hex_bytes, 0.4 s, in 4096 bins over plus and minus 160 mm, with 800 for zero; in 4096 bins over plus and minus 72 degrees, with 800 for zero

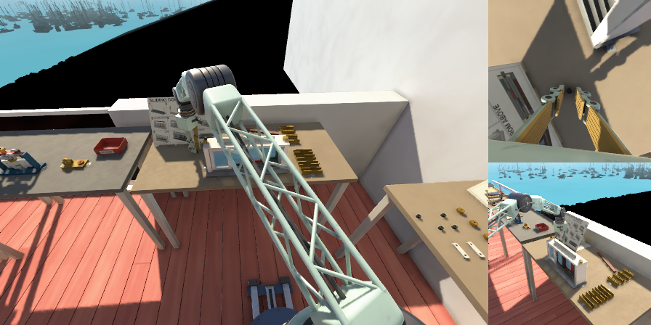R -304 738 910, 0 100 0, -44 0 -90, 31. Base. Camera 783, 0 69 72, 100 0 0

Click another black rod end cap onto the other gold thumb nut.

7F68048DA800800800D39800800800
